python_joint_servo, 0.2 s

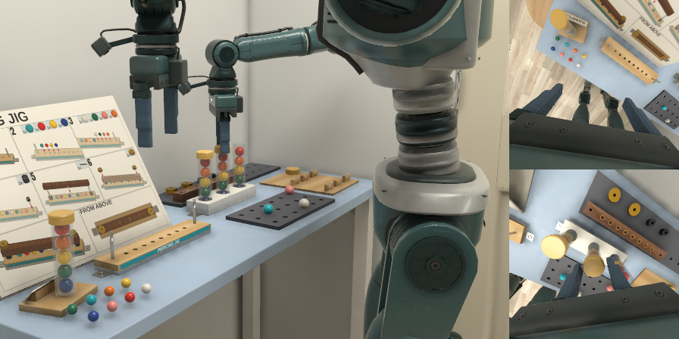R joints 45 65 -60 104 71 -84 12, 415 -350 137, 0 0 -100, 39 -92 0, 45. L joints 107 35 -115 114 -83 71 -105, 399 122 250, 0 0 -100, 0 -100 0, 110. Torso joints 507. Base. Camera 48 1101 431, 19 -95 -23, -98 -20 0
right.servo_j([0.789, 1.139, -1.039, 1.810, 1.231, -1.458, 0.204])
right.gripper.move(0.045)
left.servo_j([1.872, 0.610, -2.003, 1.992, -1.442, 1.241, -1.833])
left.gripper.move(0.110)
torso.move(0.507)
base.move(0.000, 0.000, 0.000)

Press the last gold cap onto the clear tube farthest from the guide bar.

right.servo_j([0.790, 1.140, -1.038, 1.811, 1.232, -1.460, 0.204])
right.gripper.move(0.052)
